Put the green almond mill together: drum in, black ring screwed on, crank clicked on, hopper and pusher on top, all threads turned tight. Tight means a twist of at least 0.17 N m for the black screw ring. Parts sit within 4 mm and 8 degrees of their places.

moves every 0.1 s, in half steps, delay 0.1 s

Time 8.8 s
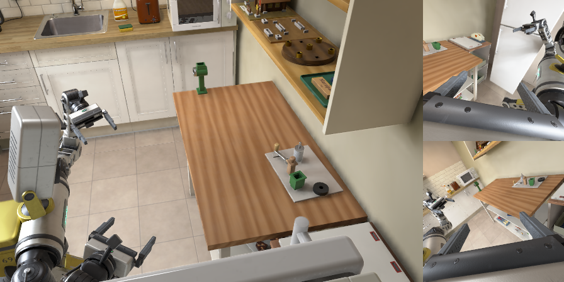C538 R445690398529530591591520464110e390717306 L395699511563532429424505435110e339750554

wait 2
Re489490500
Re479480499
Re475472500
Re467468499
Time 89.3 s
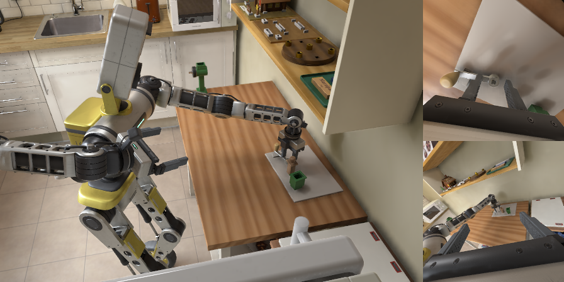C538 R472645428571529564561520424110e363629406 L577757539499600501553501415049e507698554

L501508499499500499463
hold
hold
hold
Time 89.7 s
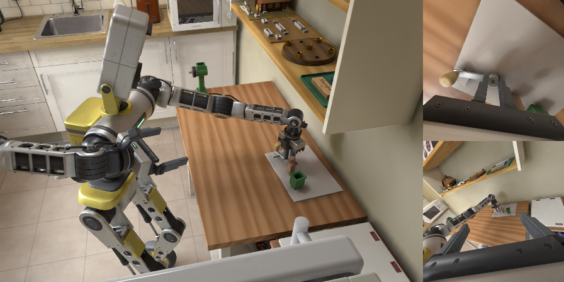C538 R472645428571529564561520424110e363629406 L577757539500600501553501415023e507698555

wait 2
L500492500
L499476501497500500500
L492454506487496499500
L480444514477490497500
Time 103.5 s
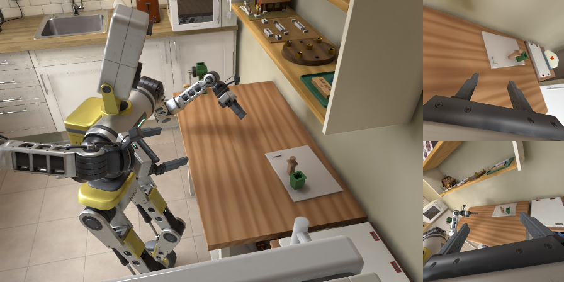C538 R473645428571530564561520424110e363629406 L535725571561564455473463411068e445731602

L563502413518532498503e593464510
L563502413517534497500e596464496
L563504410517534497500e599468479
L563506410517534497500e599474462
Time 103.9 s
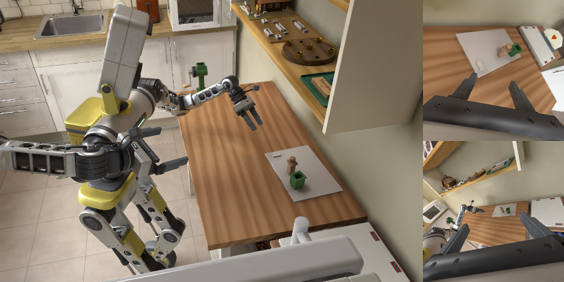C538 R473645428571530564561520424110e363629406 L548726552550571450451476416071e466724601

L561506409517534497500e595478445
L561508409517534497500e591480432
L560508407517534497500e584478423
L558510409514534497500e578474417
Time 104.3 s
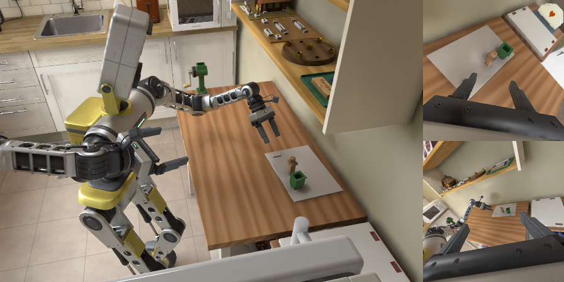C538 R473645428571530564561520424110e363629406 L561728532538577449430488429071e486719588

L557512407514534497500e572468411
L557522407516534498500e564464406
L553528412516532498500
L543540427516526498500
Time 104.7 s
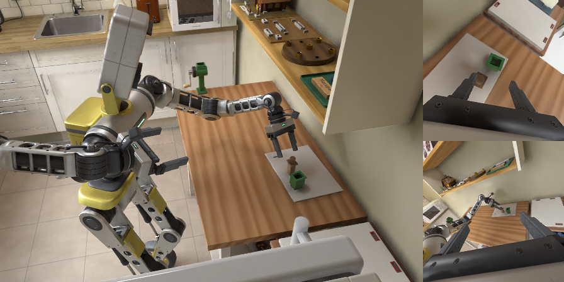C538 R473645428571530564561520424110e363629406 L573732513526583450415496448071e500711568

L530548446516520498500
L517544469510512498500
L507532484
L503518494
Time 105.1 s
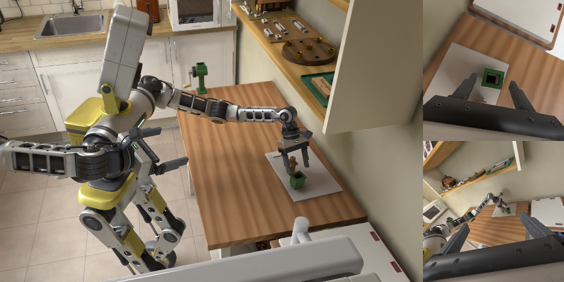C538 R473645428571530564561520424110e363629406 L579741503521587455409501459071e504707558

hold
L501502499
hold
L500500500
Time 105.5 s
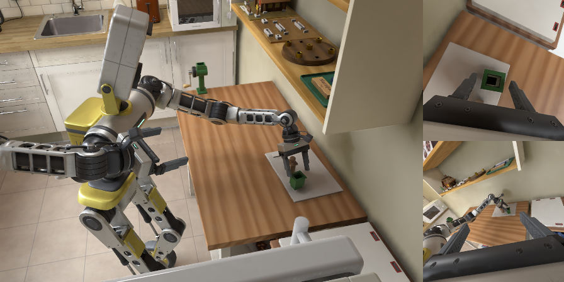C538 R473645428571530564561520424110e363629406 L579742503521587455409501459071e504707558

hold
hold
L500508497
L501518496
L501524493499500501500
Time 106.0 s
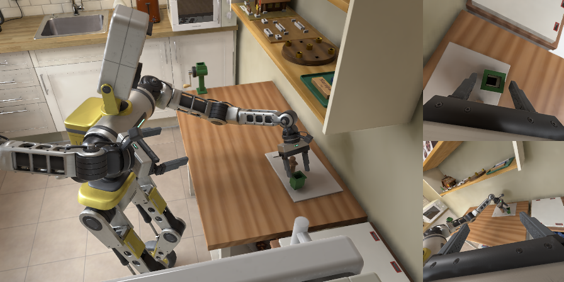C538 R473645428571530564561520424110e363629406 L580744502521587455409501459071e503708557

L503526491
L501522493
L501516496501498501500
L501510496
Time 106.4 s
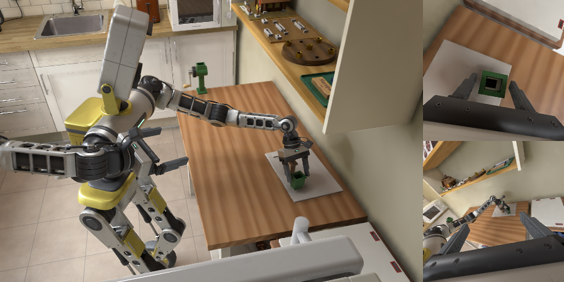C538 R473645428571530564561520424110e363629406 L580749501520587455409500459071e503708555

L500504497500500500500
L500500500
hold
hold
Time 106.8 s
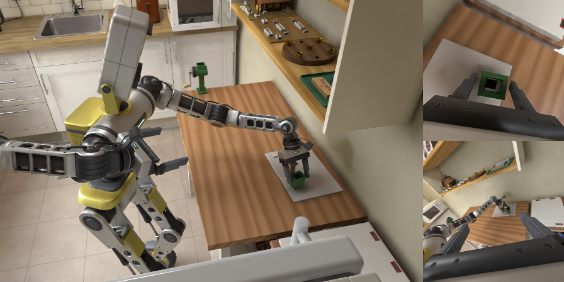C538 R473645428571530564561520424110e363629406 L580749501520587455409500459071e503708555

hold
L500500500500500500474
hold
hold
hold
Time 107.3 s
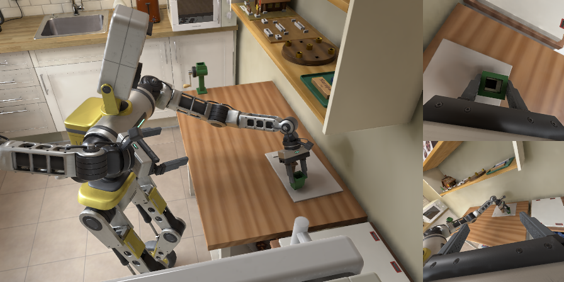C538 R473645428571530564561520424110e363629406 L580749501520587455409500459051e503708555

hold
L500500500500500500492
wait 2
L500486500
L501470501499498501500
L506456506492492503500
L514448514483486503500
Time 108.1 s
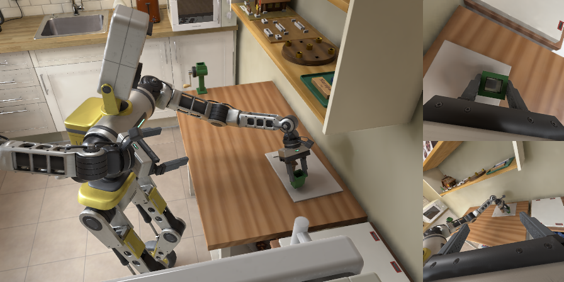C538 R473645428571529564561520424110e363629406 L580745501520586454410499457051e504707556

L526450528479480505500
L534456539477476506500
L537466545479474507500
L535470548482472507500
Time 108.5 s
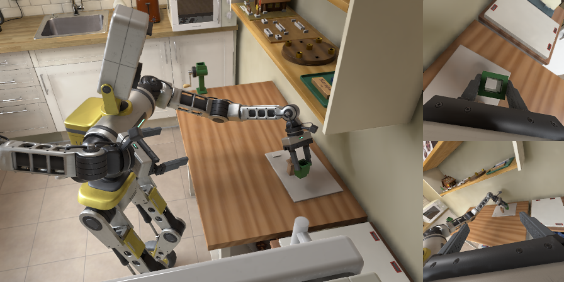C538 R473645428571529564561520424110e363629406 L586735508525579445418488445051e505704560

L530472549485470510500e500492514
L523474551486468511500e500496514
L515478548489468514500
L508480547493470516500
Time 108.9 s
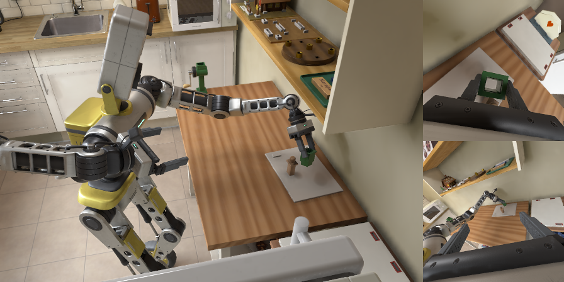C538 R473645428571530564561520424110e363629406 L592729518532575442434474430051e505703564

L502480547496470516500
L496480544497470517500
L492484543499472516500
L489488537500474514500
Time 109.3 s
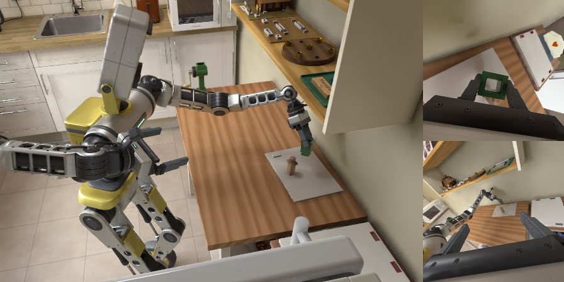C538 R473645428571530564561520424110e363629406 L592725528536577447455465418051e504702569

L489492528502478513500
L492494520502484510500
L494496509
hold
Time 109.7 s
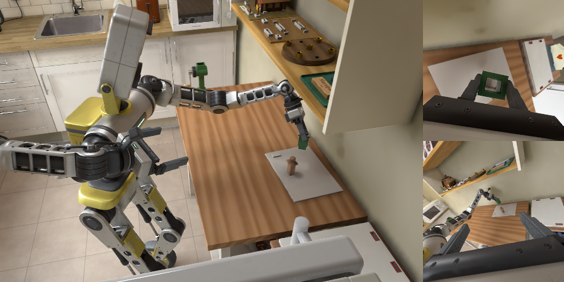C538 R473645428571529564561520424110e363629406 L590723534537580453470462412051e503703572

L500500500500500500500
hold
hold
B500500506
B500500518
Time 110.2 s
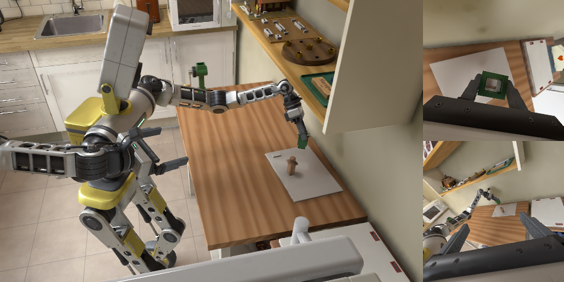C538 R473645429570529565562520424110e363629406 L590723535537581454471462412051e503703573

B500500531
R501500501 L500500503 B500500543
R501500501 L500500503 B500500553
L500500503 B500500562
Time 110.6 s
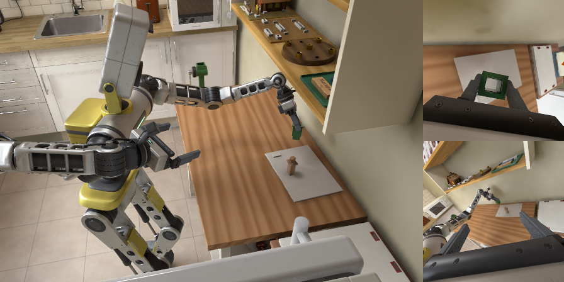C538 R482645437562530573570520432110e376629401 L584723557542581458482463409051e493703584

L500500503 B500500568
R500500503 B500500573
L499500501500498500500 B500500576
B500500576
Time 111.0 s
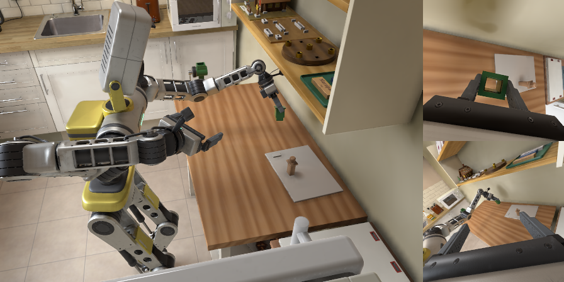C538 R494645455544530585583521449110e399629396 L568723594550580469503462407051e474703600

B500500574
B500500570
B500500563
B500500555
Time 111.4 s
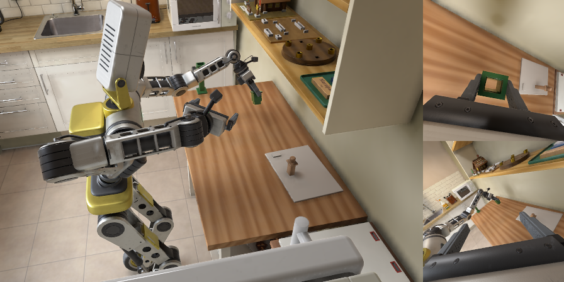C538 R503645474526530592592520468110e422629396 L545723626556580480522462410051e451703612

R500500497 L501500499 B500500545
B500500534
L503498497 B500500522
B500500510
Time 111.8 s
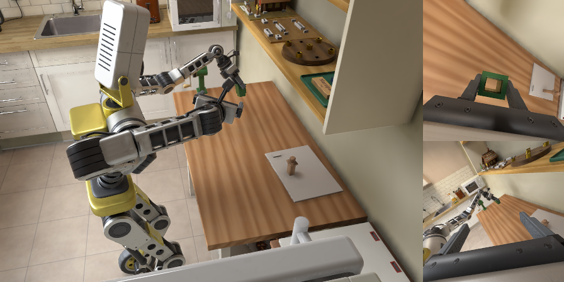C538 R505645484515530594595520478110e433629398 L531723640558580486532462413051e439703616

R500500497 L503500497500502500500
hold
hold
hold
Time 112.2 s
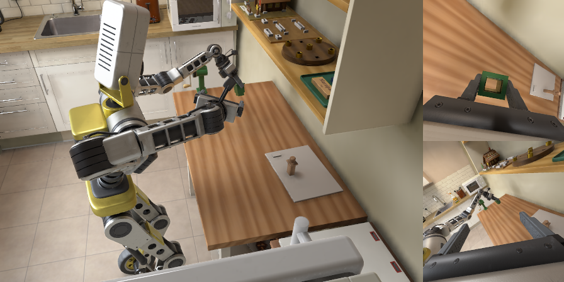C538 R505645484515529594595520478110e433629398 L531723640558580486532462413051e439703616

L492498503499494504500
L482494507497486506500
L470492510496478510500
L462490513496474513500
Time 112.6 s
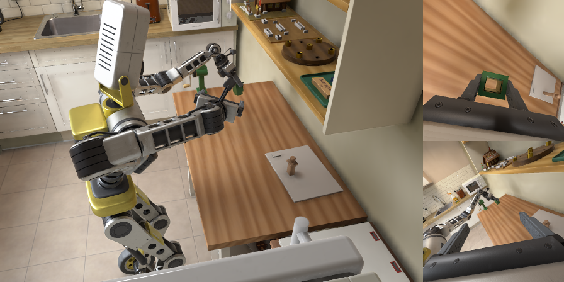C538 R505645484515529594595520478110e433629398 L528722641555583490541462417051e437703617

L458488515497470517500
L455488515497468517500
L455488515499466516500
L455488518500466514500
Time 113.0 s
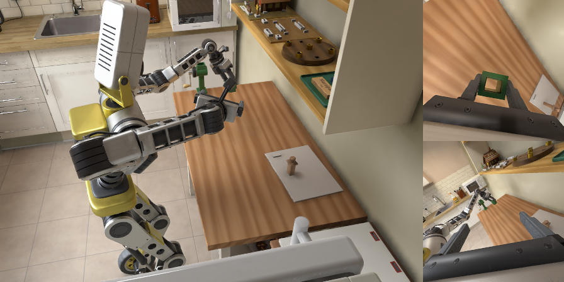C538 R505645484515530594595520478110e433629398 L518719644546589501564467431051e433703620

L455486520502466516500
L456484522503466514500
L459482525506464511500
L459482527506464511500e478476520
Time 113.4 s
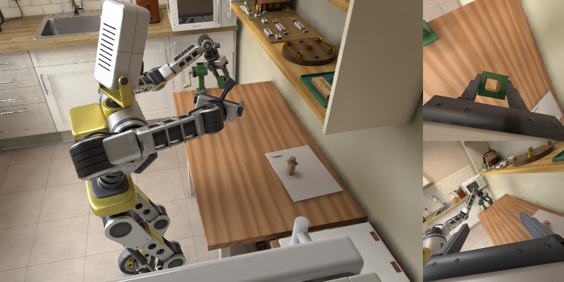C538 R505645484515530594595520478110e433629398 L509716649536592514583476450051e430702622

L459482530507466510500e475470523
L459482533509466508500e478470520
L464480534510466507500e479466519
L464478537513466507500e483464517
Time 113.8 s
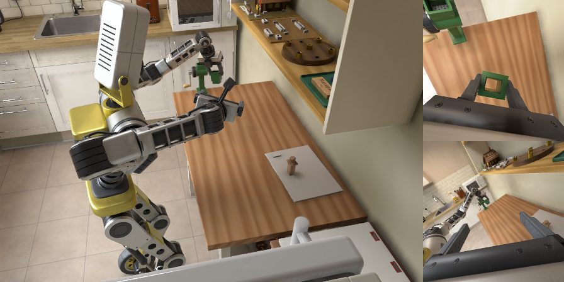C538 R505645484515530594595520478110e433629398 L500712656524593528595484472051e425695626

L465478541513466507500e487466513
L468476544514466505500e489464511
L468474547518468504500e489464511
L468474550520468503500e492468509
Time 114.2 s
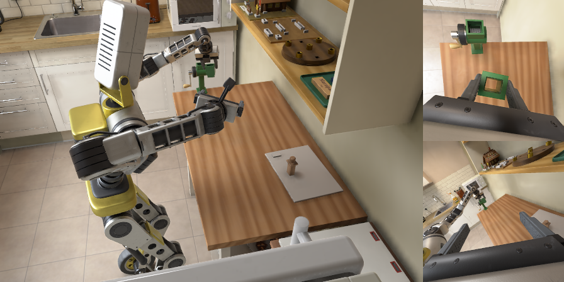C538 R505645484515529594595520478110e433629398 L493707666511589543599490495051e422687629

L471476553521468501500e492472506
L472478557523472500500e493480504
L474484558521476498500e492490503
L475492557517482497500
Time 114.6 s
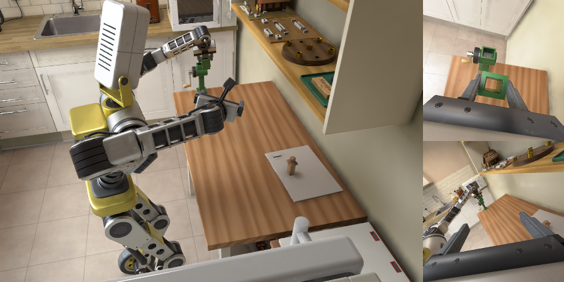C538 R505645484515530594595520478110e433629398 L486702678500581558598489515051e421683630

L482502544510490498500
L489504528
L496504516501500499500
hold
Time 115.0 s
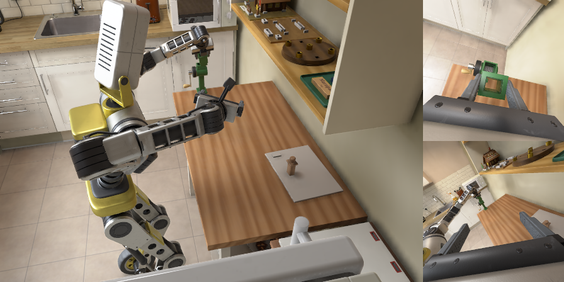C538 R505645484515529594595520478110e433629398 L484703685499579562597487519051e419682630

L499502501
hold
L500500500
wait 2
L497500511
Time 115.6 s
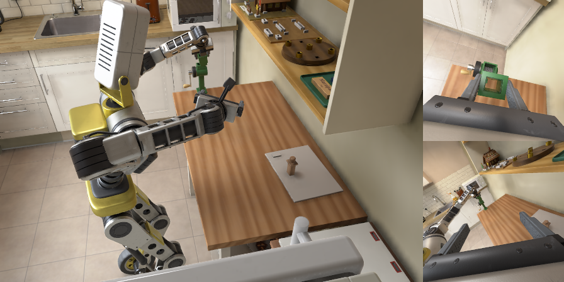C538 R505645484515530594595520478110e433629398 L483703685499579562597487519051e419683631

L492500526
L488502541
L485502547
L488504541
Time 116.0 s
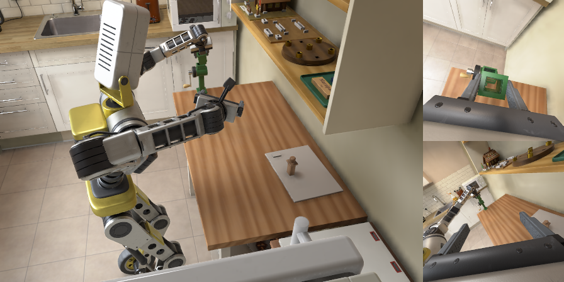C538 R505645484515530594595520478110e433629398 L481703692499579561597487519051e419682631

L491506533
L496510518
L499512504
L500514500
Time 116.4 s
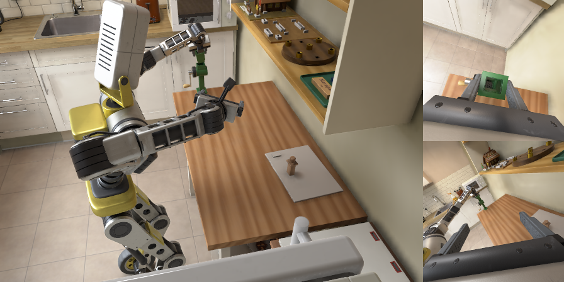C538 R505645484515530594595520478110e433629398 L480705697499579562597487519051e420682630

L499512499
L494508492
L491504486499500501500
L496506493493500504500
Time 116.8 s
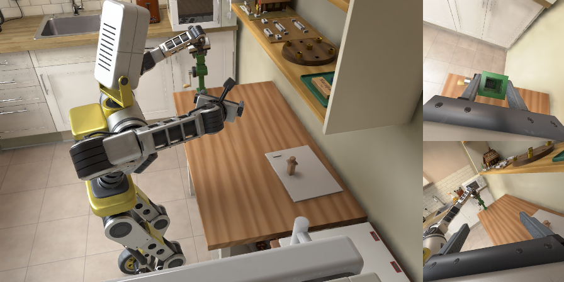C538 R505645484515530594595520478110e433629398 L479707696499579562597487519051e417683631

L501510501486500509500
L504516504482498513500
L506520506480498514500
L507522507483500512500
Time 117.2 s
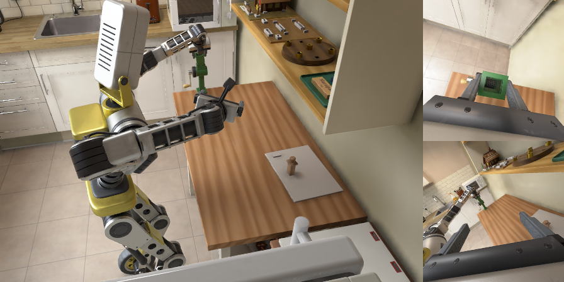C538 R505645484515529594595520478110e433629398 L480708697493583555598495520051e427680628

L506522506487500507500
hold
L503520503
hold
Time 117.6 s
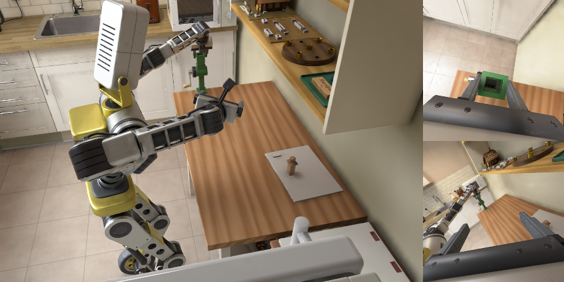C538 R505645484515529594595520478110e433629398 L480708698490586550598500520051e431677626

hold
L501508501
L500496500
L500490500504500496500
L500486500511500491500
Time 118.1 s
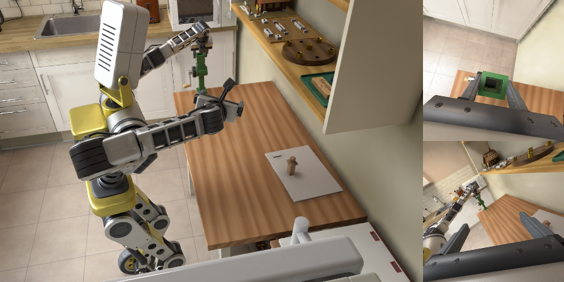C538 R505645485515530594595520478110e433629398 L480708698490586549598500520051e430677627

L499488499515500490500
L500492500515500490500
L500496500513500490500
L500496500510500493500
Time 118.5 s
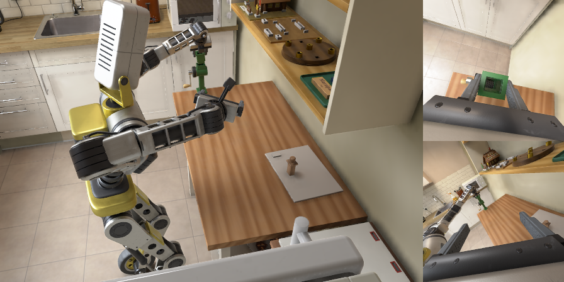C538 R505645484515530594595520478110e433629398 L480706698496581559598490520051e422681630

L500502500507502496500
L500508500
L500512500500500500500
L499512499
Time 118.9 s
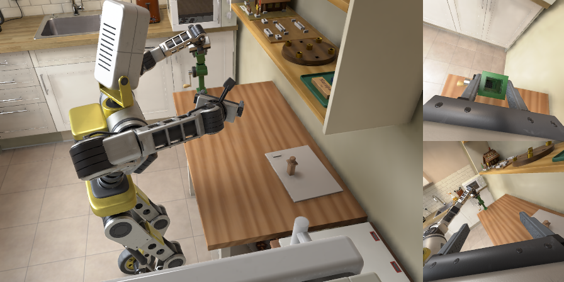C538 R505645484515530594595520478110e433629398 L480706698499579562597487518051e419682630

L496510493
L491506489499500501500
L493508493493500504500
L500510500487500507500
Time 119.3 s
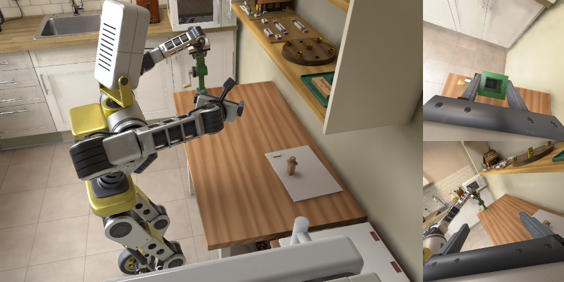C538 R505645484515530594595520478110e433629398 L479708696499579562597487518051e418683631

L504514504482500513500
L504514507480500514500
L504510507483500512500
L503506506490500507500
